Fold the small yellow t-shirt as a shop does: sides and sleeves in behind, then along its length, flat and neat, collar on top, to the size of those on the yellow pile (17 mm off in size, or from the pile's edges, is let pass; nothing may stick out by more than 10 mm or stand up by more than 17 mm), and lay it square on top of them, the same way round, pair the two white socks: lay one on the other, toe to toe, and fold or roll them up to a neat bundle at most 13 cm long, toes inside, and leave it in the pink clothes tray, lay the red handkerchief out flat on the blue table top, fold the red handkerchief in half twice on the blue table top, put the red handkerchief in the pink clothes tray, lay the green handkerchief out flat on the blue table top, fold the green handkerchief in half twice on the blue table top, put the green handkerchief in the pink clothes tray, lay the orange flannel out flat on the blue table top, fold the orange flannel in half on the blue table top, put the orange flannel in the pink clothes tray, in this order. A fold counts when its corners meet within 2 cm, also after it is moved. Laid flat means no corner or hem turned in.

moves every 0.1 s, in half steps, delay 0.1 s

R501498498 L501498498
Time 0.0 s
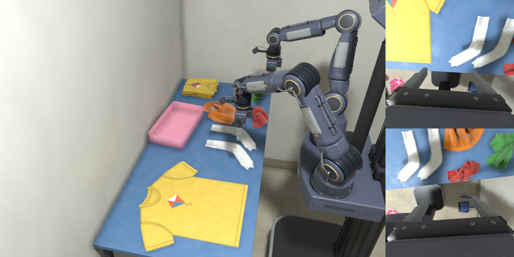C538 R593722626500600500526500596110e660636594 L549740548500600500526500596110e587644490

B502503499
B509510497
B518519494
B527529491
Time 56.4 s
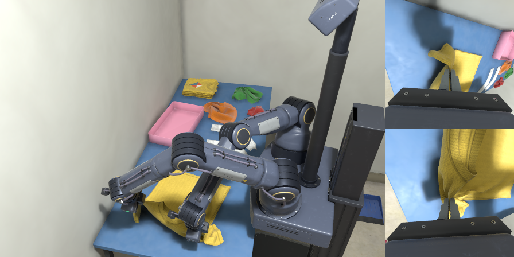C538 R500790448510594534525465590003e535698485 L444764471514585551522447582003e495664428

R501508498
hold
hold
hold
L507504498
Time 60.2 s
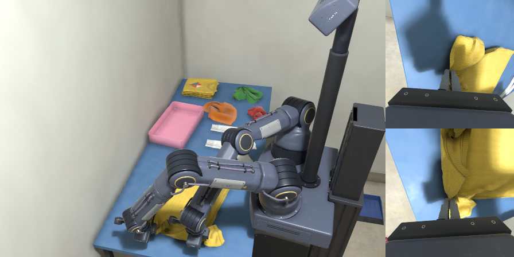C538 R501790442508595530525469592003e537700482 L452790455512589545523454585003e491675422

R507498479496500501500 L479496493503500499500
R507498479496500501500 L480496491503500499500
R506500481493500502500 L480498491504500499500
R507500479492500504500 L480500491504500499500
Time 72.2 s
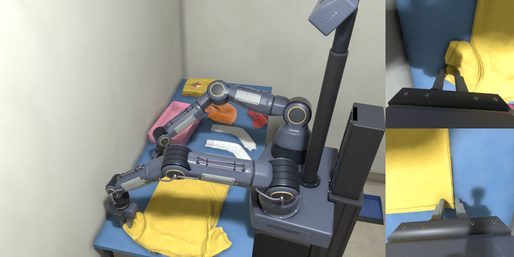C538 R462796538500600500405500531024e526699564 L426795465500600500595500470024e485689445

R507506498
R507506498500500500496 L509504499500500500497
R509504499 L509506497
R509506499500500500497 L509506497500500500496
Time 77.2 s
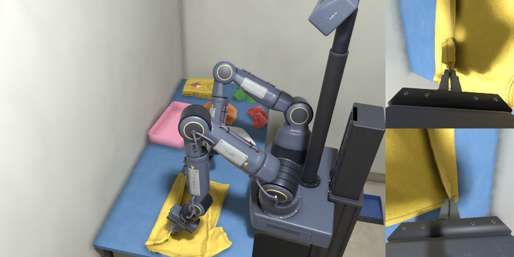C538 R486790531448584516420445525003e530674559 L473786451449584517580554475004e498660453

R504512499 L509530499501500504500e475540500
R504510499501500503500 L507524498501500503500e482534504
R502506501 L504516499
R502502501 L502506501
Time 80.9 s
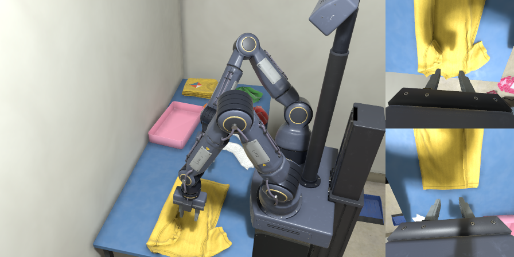C538 R512759525497600500404497527045e553649569 L492759448498600501596503474044e527632429

R511492499 L506490502
R506498500499500497500
hold
hold
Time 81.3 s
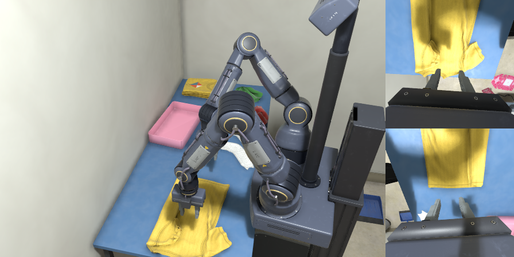C538 R513759525500600500404500527045e553649570 L492759448500600501596501473044e527632429

L495508503
L488518504
L478530508
L471538511
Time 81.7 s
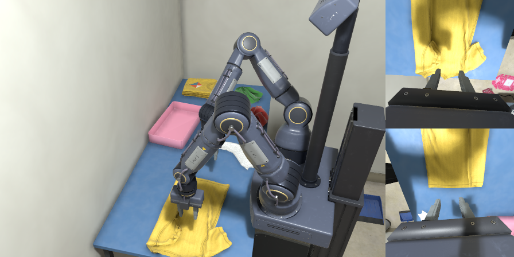C538 R513759525500600500404500527045e553649570 L489762449500600501596500473044e523635431

L466546512
L464550513
L464550513
L462548513
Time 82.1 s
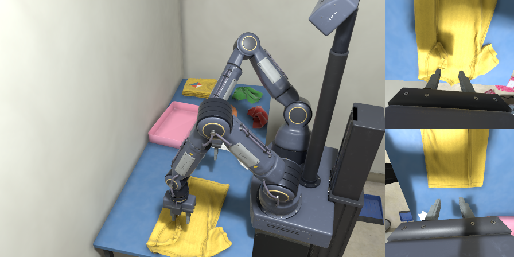C538 R513759525500600500404500527045e553649570 L481773452500600501596500473044e511643436

L465546511
L468542513
L475532511
L483522507
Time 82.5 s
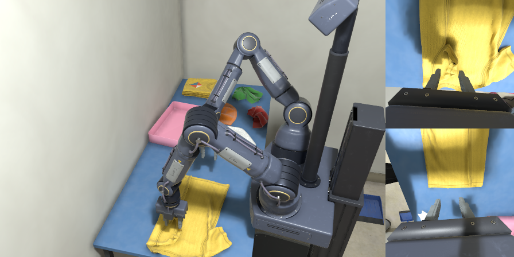C538 R513759525500600500404500527045e553649570 L474782454500600500596500473044e503652439

L493510502
hold
hold
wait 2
L496498499500500500495
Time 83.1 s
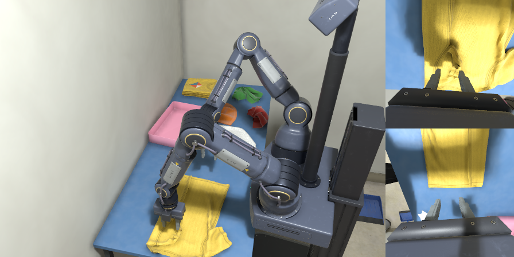C538 R513759525500600500404500527045e553649570 L473784455500600501596501473044e502653440

L491500497500500500482
L482502496
L478502497500500500467
L479504495
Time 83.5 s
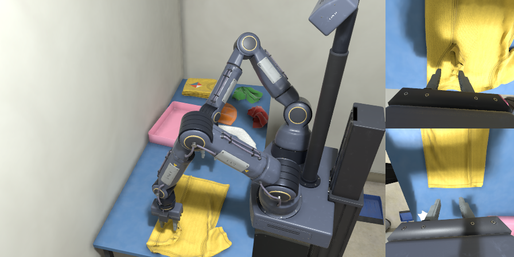C538 R513759525500600500404500527045e553649570 L469784454500600500596500473020e500655439

L480508496500500500473
L486510497
L492510497
L498514499
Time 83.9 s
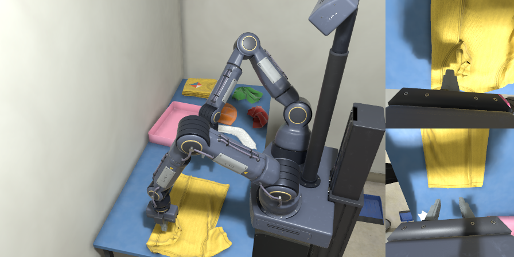C538 R513759525500600500404500527045e553649570 L466786453500600501596500473000e498658438

L502518501
L502520501
L502520501
L502518501
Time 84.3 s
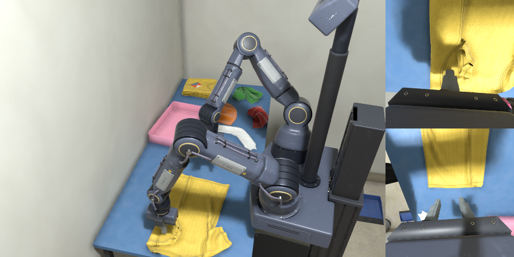C538 R513759525500600500404500527045e553649570 L466791453500600501596500473000e496661439

L503512499
L503506499
hold
hold
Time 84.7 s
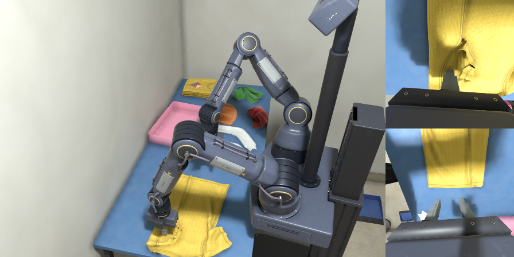C538 R513759525500600500404500527045e553649570 L466793453500600501596500473000e495662439

hold
L504498499
L511498498
L520498496
L525498496
L527500494
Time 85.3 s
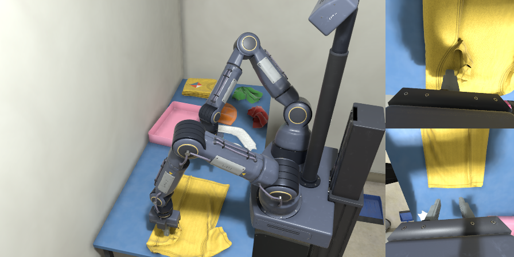C538 R513759525500600500404500527045e553649570 L469792452500600501596500473000e496661439

L531500496
L531498496
L530498493
L530500491
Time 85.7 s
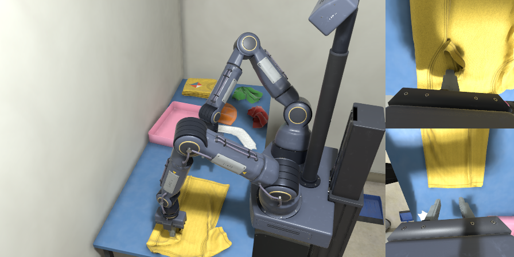C538 R513759525500600500404500527045e553649570 L475793451500600501596500473000e497659440

L532500492
L532500494
L532500492
L534500493
